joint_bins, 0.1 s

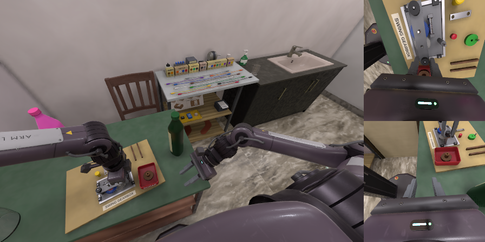R joints -2 70 -25 123 -52 12 29, 321 -131 92, 1 77 -64, 100 -1 0, 40. L joints 104 22 -127 105 -56 4 -110, 431 94 73, 0 0 -100, 98 -18 0, 27. Torso joints 704. Base. Camera 128 -33 664, 62 -27 -73, -40 -92 0

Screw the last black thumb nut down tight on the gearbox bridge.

128 128 128 128 128 128 128 93 124 130 134 127 123 125 172 64 128 128 128 128
